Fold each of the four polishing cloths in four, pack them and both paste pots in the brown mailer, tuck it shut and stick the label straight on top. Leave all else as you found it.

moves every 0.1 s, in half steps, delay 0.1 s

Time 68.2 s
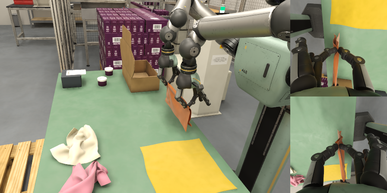C528 R531608489508600502596491525000t500491645i523578645m500508646r477577645e554519554 L545608436508600502404509475000t500506645i523413641m500489646r477422645e589516380

hold
hold
hold
hold
hold
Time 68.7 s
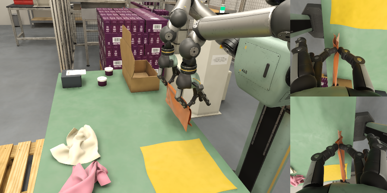C528 R531608489508600502596491525000t500491645i523578645m500508646r477577645e554519554 L545608436508600502404509475000t500506645i523413641m500489646r477422645e589516380

hold
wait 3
R498508499501498498500 L501508498
R494518498 L497520497501500498500
R489528496501500496500 L490530494500500494500
R483534495502500494500 L483534493500500494500
